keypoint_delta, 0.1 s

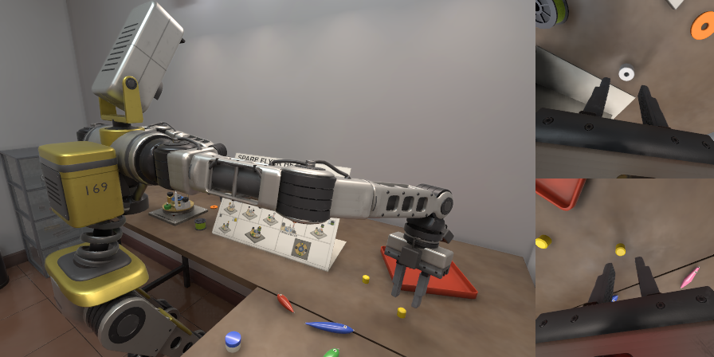R 300 396 483, -14 98 -12, 64 0 -77, 31. L -152 397 992, 17 98 -3, 18 0 98, 43. Base. Camera 453, 0 28 96, 100 -1 0

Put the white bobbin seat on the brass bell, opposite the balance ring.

R500500500 L500502500 B500500500
